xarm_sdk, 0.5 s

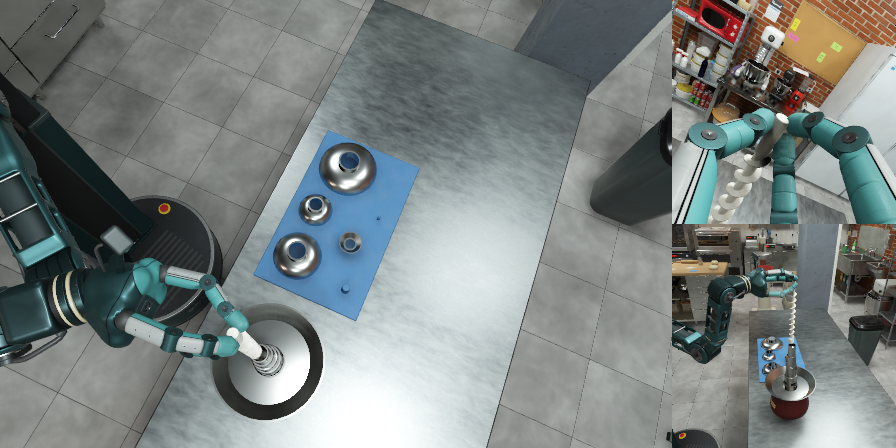R 702 -38 1514, 97 26 1, 26 -97 0, 10, tips 0 -17 156, 9 5 154, -10 6 153. Base. Camera 802 -28 2019, -15 31 -94, 82 58 6
arm.set_servo_cartesian([702.0, -37.6, 1513.7, -6.9, -89.4, -158.2])
arm.set_gripper_position(56)
arm.move_thumb(0.0, -17.5, 155.6)
arm.move_index(9.3, 5.4, 153.7)
arm.move_middle(-9.9, 5.7, 153.1)
base.move(0.0, 0.0, 0.0)

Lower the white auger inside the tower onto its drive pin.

arm.set_servo_cartesian([706.2, -34.9, 1506.8, -5.1, -89.4, -160.0])
arm.set_gripper_position(0)
arm.move_thumb(0.0, 10.6, 139.9)
arm.move_index(-5.0, -3.2, 145.2)
arm.move_middle(3.1, -2.0, 145.6)
